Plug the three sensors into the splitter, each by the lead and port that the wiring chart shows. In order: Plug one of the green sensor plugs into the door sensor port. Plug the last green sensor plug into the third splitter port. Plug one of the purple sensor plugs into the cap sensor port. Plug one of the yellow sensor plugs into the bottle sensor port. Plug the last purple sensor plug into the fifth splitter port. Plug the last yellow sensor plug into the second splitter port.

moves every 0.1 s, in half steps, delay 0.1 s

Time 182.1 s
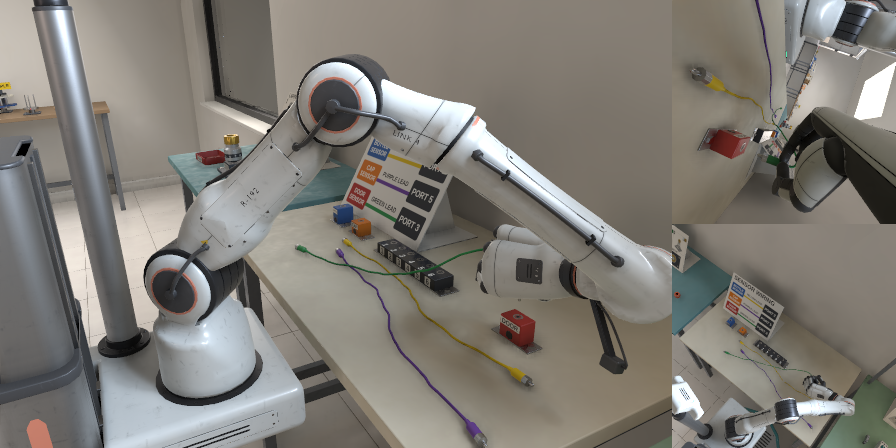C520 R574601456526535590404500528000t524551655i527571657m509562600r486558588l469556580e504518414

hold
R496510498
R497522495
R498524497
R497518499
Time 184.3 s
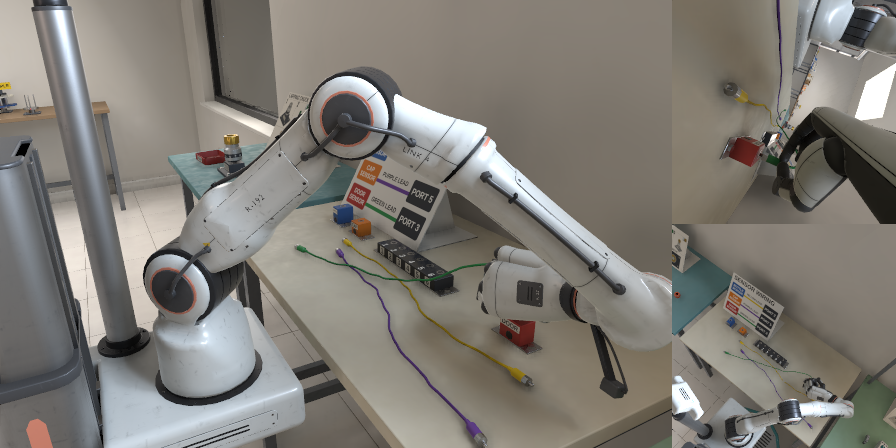C520 R574609454526534590404500528000t524552655i527572657m509562600r486558588l469556580e507522412

hold
Rm500500501r500500501l501500501
hold
hold
R497508495
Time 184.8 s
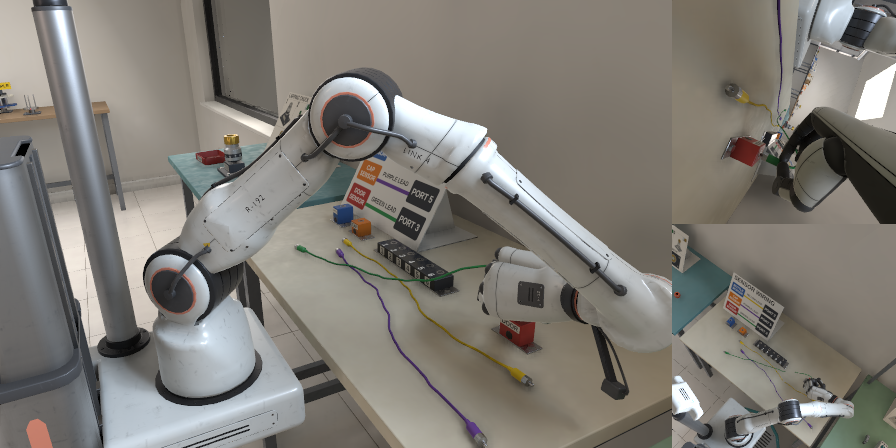C520 R574609454527534590404500528000t524552655i527572657m509562600r486558589l470556581e507522412

R497508492
R498512494
R498518497
R497522499
R499524498t501505497i502493496l500500499
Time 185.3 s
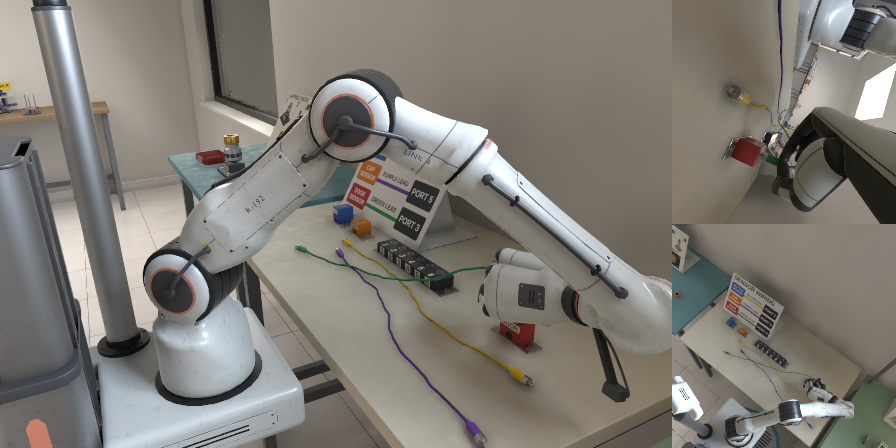C520 R574609453527534590404500529000t524552655i527572657m509562600r486558589l470556581e508523411

R499522498
R497526499t501507497i502492495m499500499r499500499
R498528501
R498526501t500508497i501490495m500500498r500500499l501501499
R496514501
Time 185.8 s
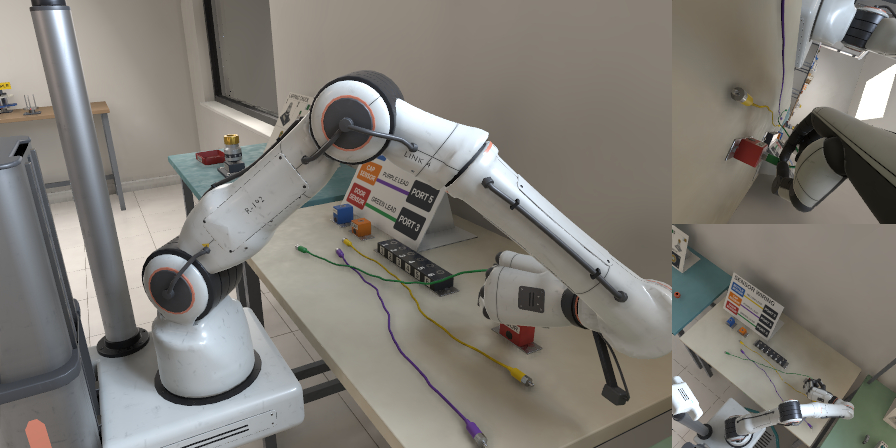C520 R574610453527534590404500529000t525552654i528573657m509562600r486558589l470556580e508523411

R494502499t501509496i502489494r500500499
R496496501
R496494501
R496498501t501511495i502488493m500501499r500501498l500500499
R497502499t501512494i502488492
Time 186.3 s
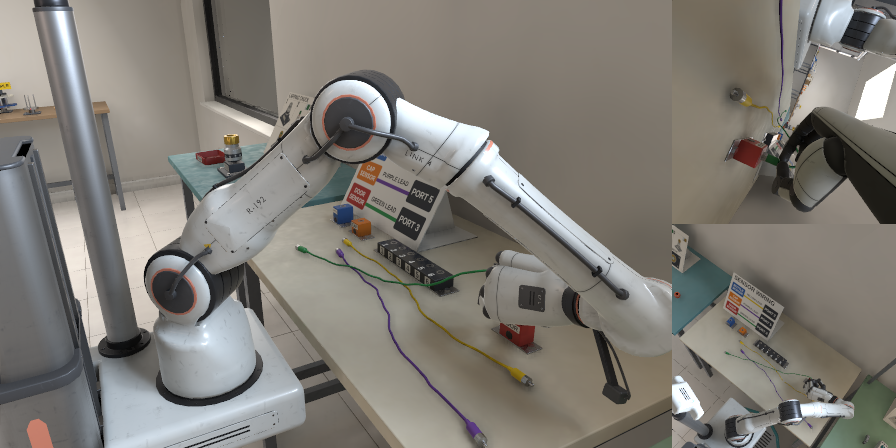C520 R574610453526535590404500528000t525552655i527572657m509561598r486558588l470557579e508523411

Ri501487491m500500499
Rt500513494m500500499
Rt501514493i500486490l501500499
hold
R497504499i502485490m500500499r500500499
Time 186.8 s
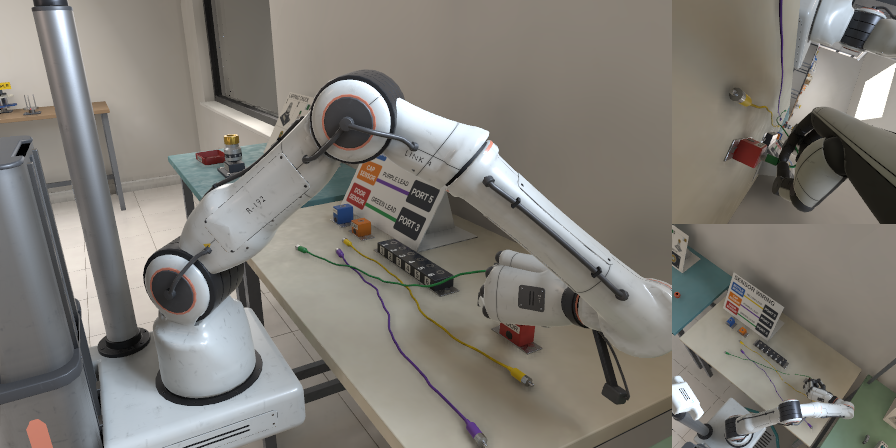C520 R574610453526534590404500528000t524552655i528572657m509562597r486559586l470557578e508523411

Rt502510495i501491493m500500501r500500501l500500501
Rt501503498i499503497m500499505r500498504l501498503
Rt501498500i498511500m499500508r500497505l501497504
Rt501496500i498512500m499500507r500498505l501498504
Rt501496501i498511502
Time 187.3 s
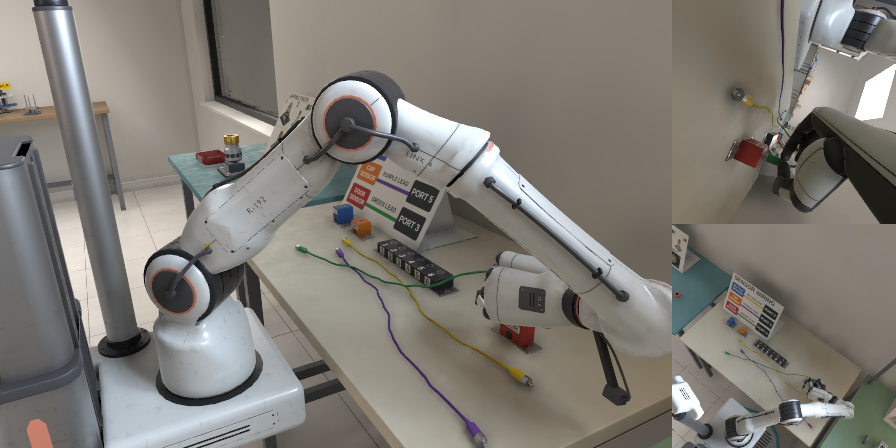C520 R574610452526535590404500528000t524552654i526579656m509562603r486556590l470554581e508523411

Ri499503501r500501502l500501502
Rt502498501r500501502
R497500499t502496501i500501500l500501501
R495498489t502491500i500505499l500501501
R490496475t502491500
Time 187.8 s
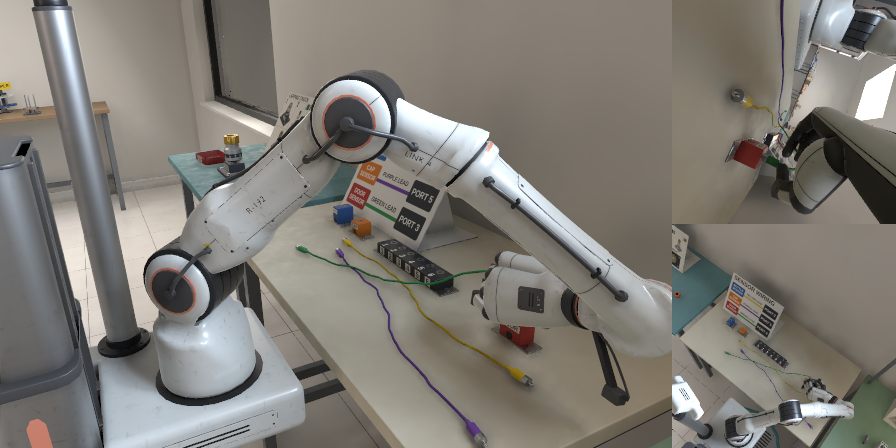C520 R574610452526535590404500528005t524547655i525586657m509562605r486557594l470555584e508523411

R488486465t501495500
R485476464499498498500t499501500i499501500
R475476478495492489500
R465480495490484478500
R459482507488480472500t500501500
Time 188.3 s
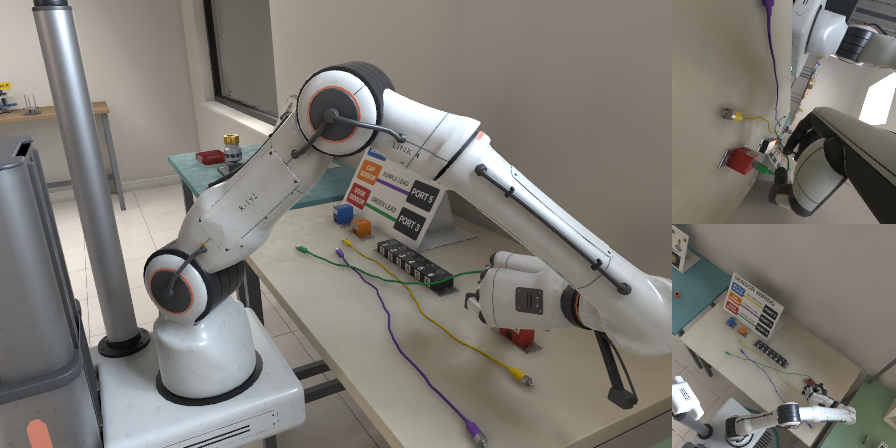C520 R569606445525535590403506525013t525542655i525590656m509562605r486557594l470555585e504520409

R456480511488478472500
R456480514488478472500
R458482517488476472500
R459486521488474472500
R460488523489474474500
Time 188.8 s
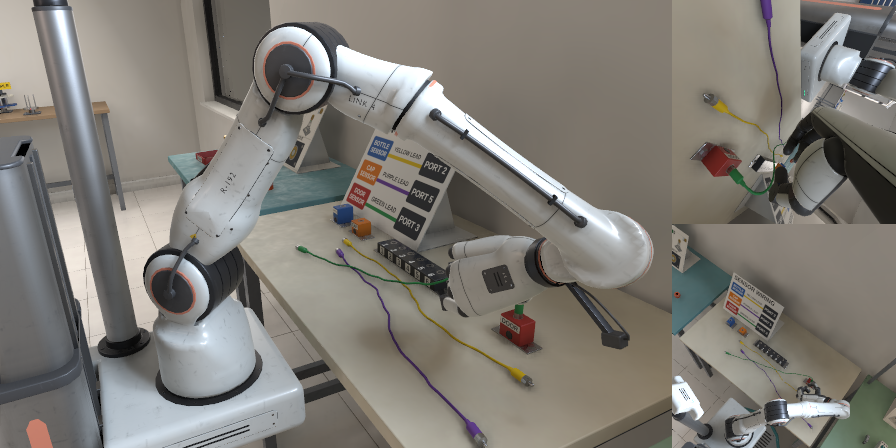C520 R558602448517539590406535503012t525542655i525590656m509562605r486557594l470555585e492509416

R461488527488474476500
R463488531487474475500
R462490533490472475500
R463492535491472477500
R465494537490472475500
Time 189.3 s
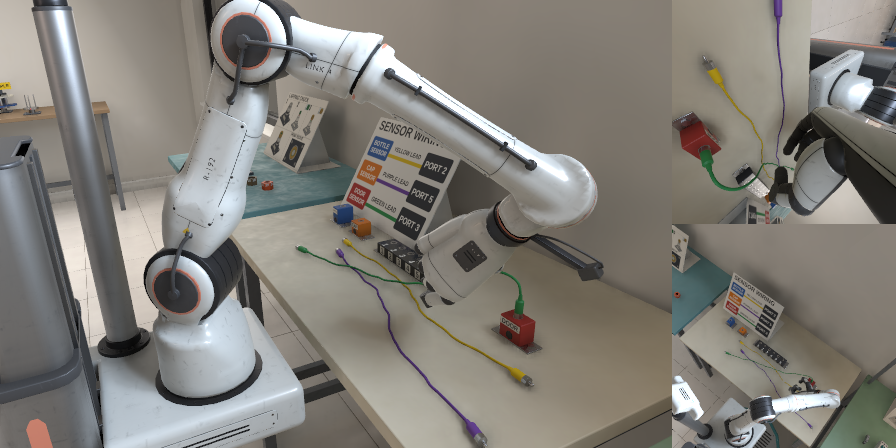C520 R547600456505545589420555477012t525542655i525590656m509562605r486557594l470555585e478500424

R466494538490474475500
R467494540491472477500
R466494543493472476500
R468496542493472476500
R468498542491472477500
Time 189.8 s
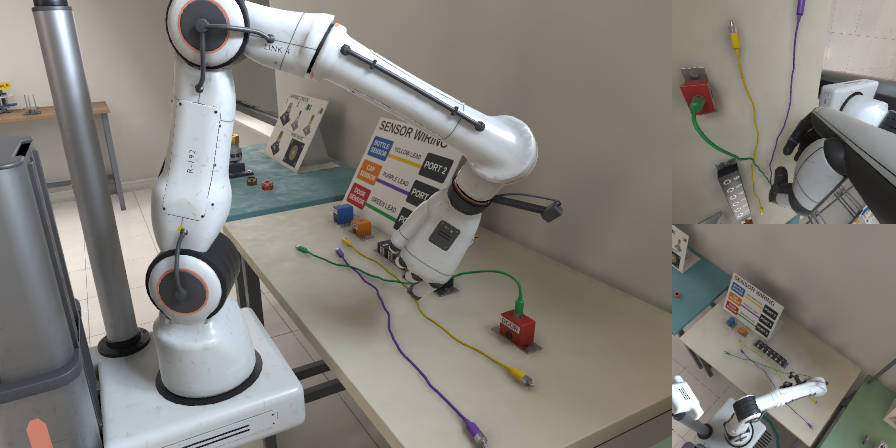C520 R538599467494551586444569454012t525542655i525590656m509562605r486557594l470555585e463496429

R469498543492472478500
R469498546494472477500
R469500546494472477500
R469500546494472477500
R467500547496470476500
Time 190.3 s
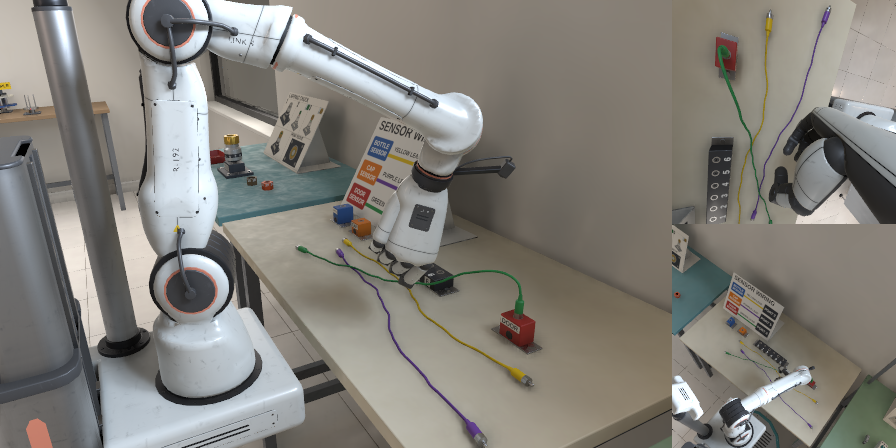C520 R529599479483559579475575438012t525542655i525590656m509562605r486557594l470555585e450494431

R467500547496470476500
R469502546496472476500
R470502548496472476500
R470502548498470477500
R469504546498470477500
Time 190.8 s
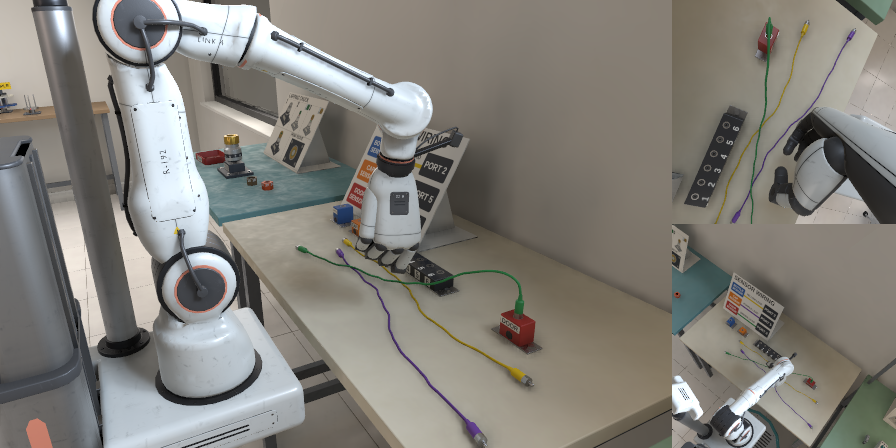C520 R520600492476567570511573433012t525542655i525590656m509562605r486557594l470555585e439494428

R469504546498472477500
R469504546498472477500
R469504546500470478500
R470506545500470478500
R470506545501470477500
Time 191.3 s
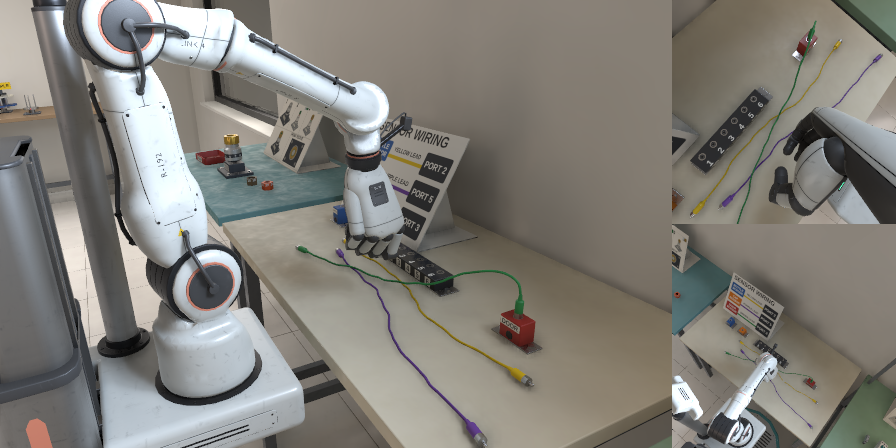C520 R511602504473574561545566440012t525542655i525590656m509562605r486557594l470555585e434495422

R469508543501470477500
R469508543501470477500
R469508543500470478500
R471508542502470479500
R472510541502470479500
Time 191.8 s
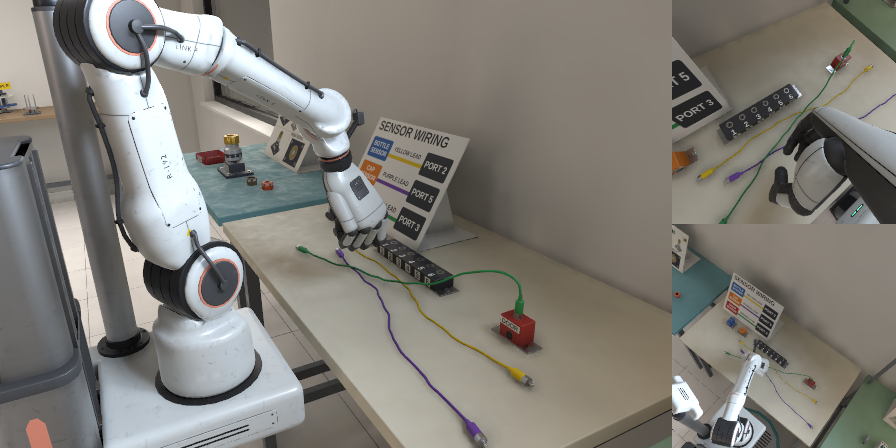C520 R503605517472581552574553457012t525542655i525590656m509562605r486557594l470555585e435495418

R471510539502470479500
R471510539502470479500
R471512539502470479500
R475512534502472482500
R485508520503482491500
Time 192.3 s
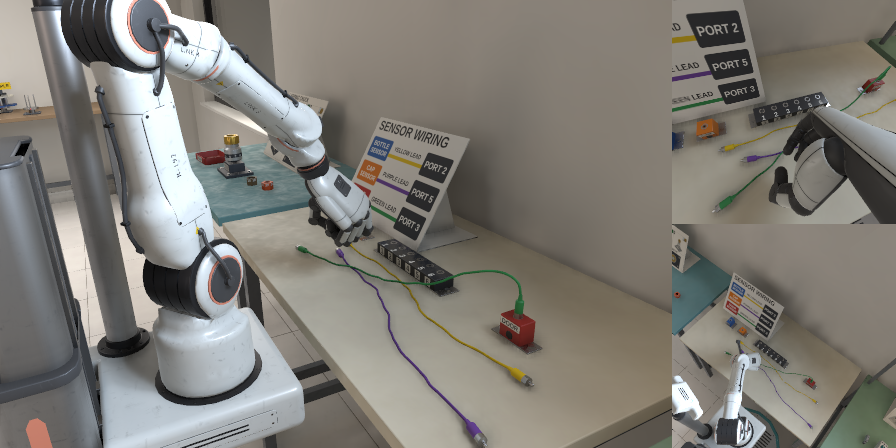C520 R495609528475585545592536483012t525542655i525590656m509562605r486557594l470555585e438495417

hold
hold
hold
hold
hold
R503500498
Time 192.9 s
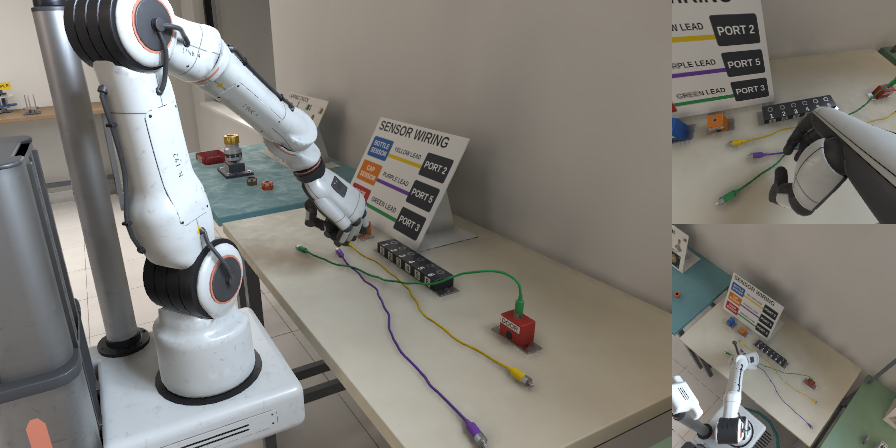C520 R493609529474585545593534488012t525542655i525590656m509562605r486557594l470555585e438495417

R505500497
R505500497499500498500
hold
hold
R498500501500498500500
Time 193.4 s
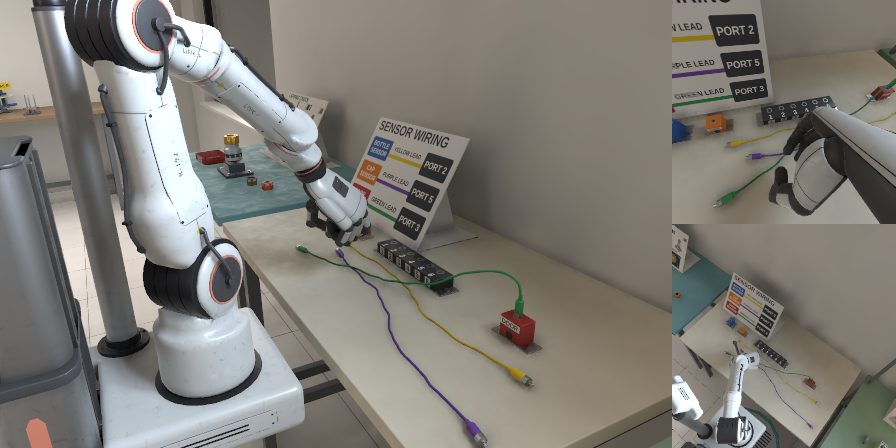C520 R494610529475586545593533488012t525542655i525590656m509562605r486557594l470555585e438495418

R487506514500486493500
R478510528501474484500
R472514534502468482500
R473516535502466482500
R476518531502466482500
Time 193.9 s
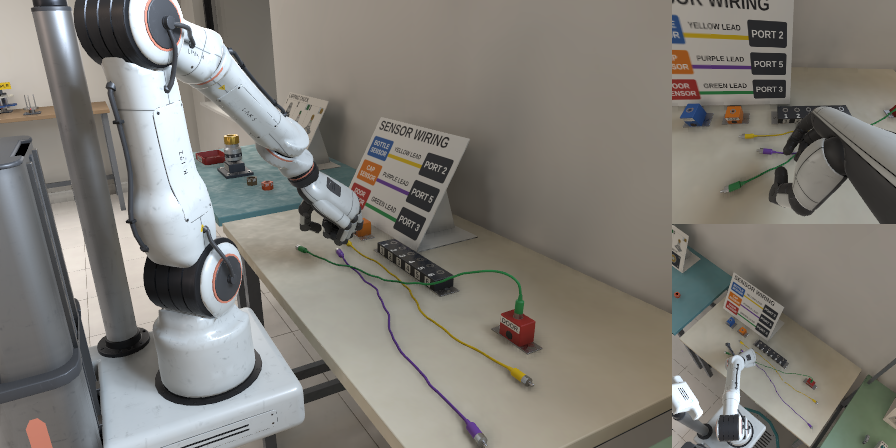C520 R490612535476589540597523507012t525542655i525590656m509562605r486557594l470555585e440494420

R476518529502466482500
R477520526501466484500
R478522525500466486500
R482522523500466486500
R483520521500466486500
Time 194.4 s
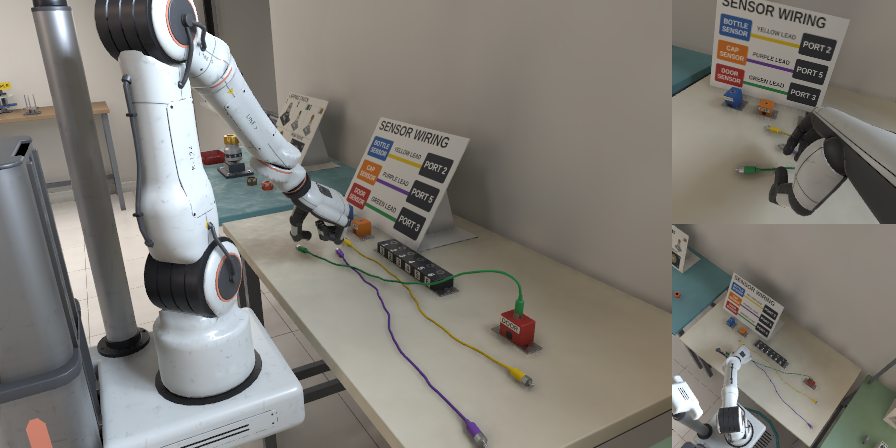C520 R483619543478592532592508538012t525542655i525590656m509562605r486557594l470555585e443494426

R488518518499466488500
R489518515499466488500
R491516508499472491500
R492512503498480494500
R498502501501488497500
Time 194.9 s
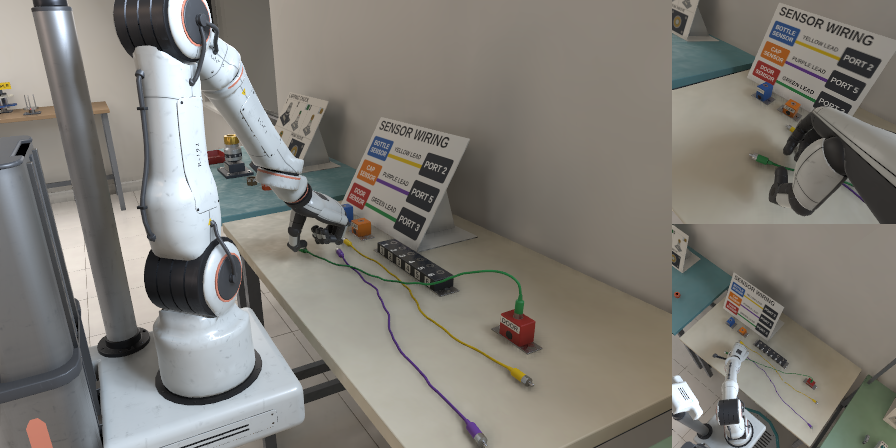C520 R480625547480595523577501564012t525542655i525590656m509562605r486557594l470555585e446494434

R500498500
hold
hold
R501498497
hold
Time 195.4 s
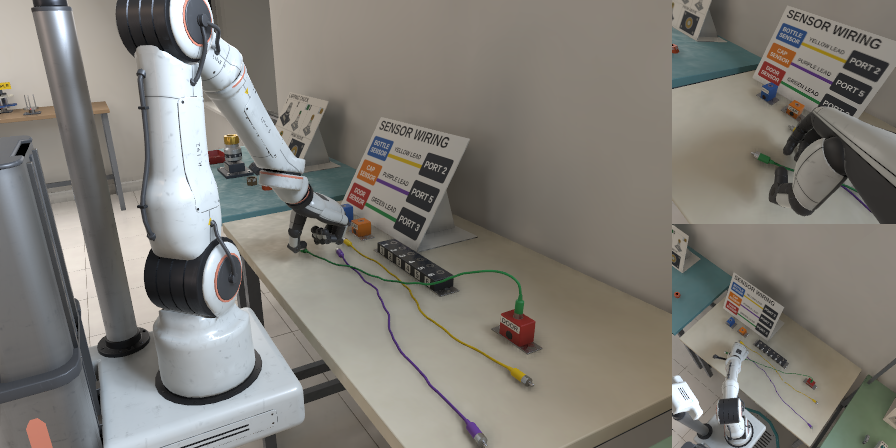C520 R479625547479595523575500566012t525542655i525590656m509562605r486557594l470555585e446494435

R498502501
R494508512
R490514517500502500500
R491520516
R494522509
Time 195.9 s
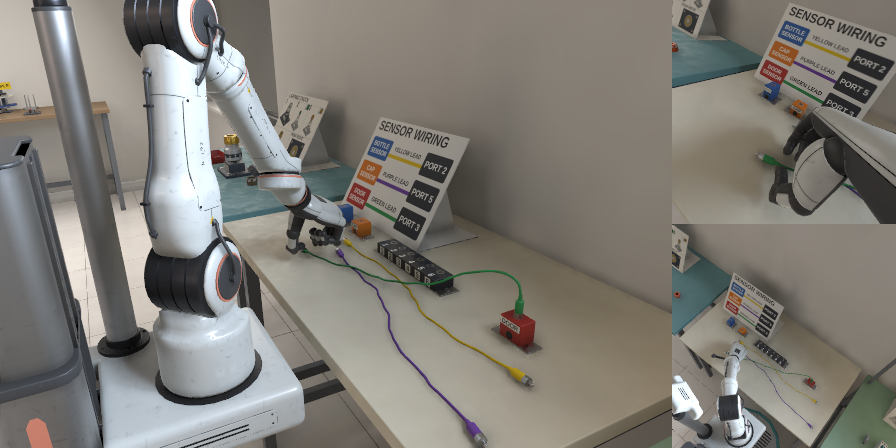C520 R478627550480595523575501566012t525542655i525590656m509562605r486557594l470555585e447494438

R498520504
R498514501
R499510498
R499508498
R501506497
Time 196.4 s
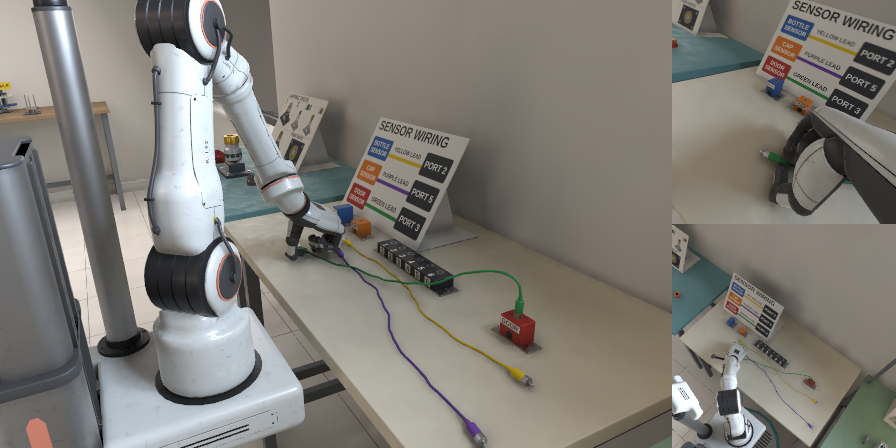C520 R477632551480595523575500566012t525543654i525590656m509562605r486557594l470555585e449495444

R501506497t499500501
Ri500501501
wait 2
Rt499504501i500496501
hold
Ri500496501
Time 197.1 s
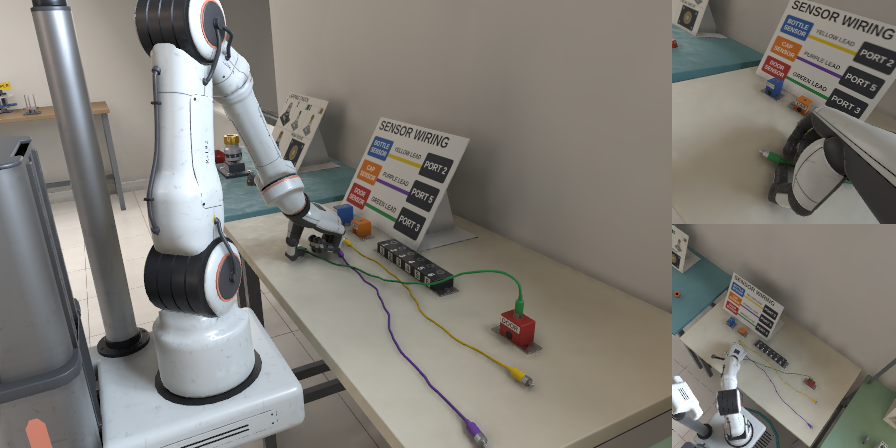C520 R477632551480595523576500566011t525543654i525589656m509562605r486557594l470555585e449495444

Rt499503501i500496501
Ri500495500
Rt499503500i500495500
Rt499503500i501495500
hold
